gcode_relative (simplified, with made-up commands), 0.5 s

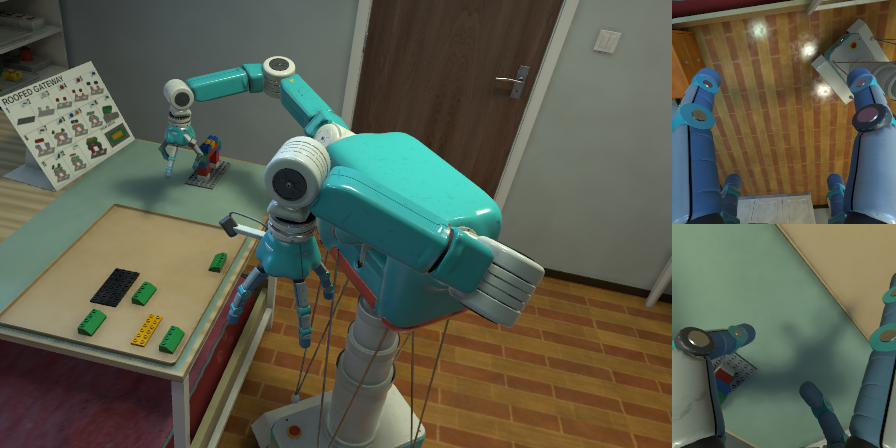R 368 -601 911, -1 1 -100, 81 -59 -1, 56, tips 0 -40 121, 96 0 109, 0 29 112, -96 0 108. L 451 314 1180, 0 1 -100, 1 -100 -1, 126, tips 0 73 123, 73 0 123, 0 -73 123, -73 0 123. Base. Camera 709 817 1702, -45 -70 -55, -88 46 14

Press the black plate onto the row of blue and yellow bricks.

T1 G91 G1 X84.7 Y111.9 Z-22.8 A-0.1 B0.1 C0.5 S27.1
T1 M100 (thumb) 0.0 13.7 -6.7
T1 M100 (middle) 0.0 -8.3 0.2
